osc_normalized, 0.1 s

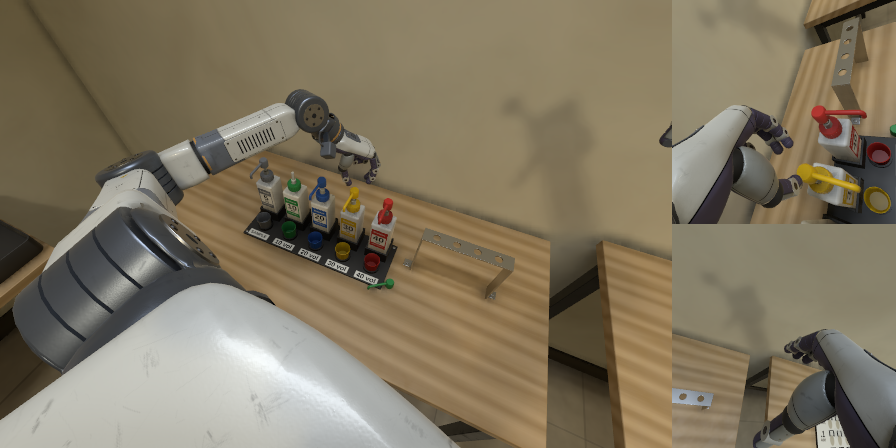R 624 -26 574, 0 0 -100, 100 0 0, 96, tips 15 -12 123, 21 106 124, 4 106 125, -13 107 122, -28 104 102. L 528 384 263, 2 -4 -100, -85 53 -4, 34, tips 15 -23 124, 24 -71 125, 6 -71 125, -10 -40 64, -22 -40 57. Base. Head 44 52. Camera 103 52 773, 44 42 -79, 69 -72 0

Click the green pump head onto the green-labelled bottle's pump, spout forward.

[0.000, 0.000, 0.000, 0.000, 0.000, 0.000, -1.00, 0.000, 0.000, 0.000, 0.000, 0.000, 0.000, 0.000, 0.000, 0.000, 0.000, 0.000, 0.000, 0.000, 0.000, 0.000, 0.070, -0.039, 0.021, 0.005, -0.005, 0.075, 0.29, 0.000, 0.000, 0.000, 0.000, 0.000, 0.000, 0.000, 0.000, 0.000, 0.000, 0.000, 0.000, 0.000, 0.000, 0.000, 0.000, 0.000, 0.000, 0.000, 0.000]
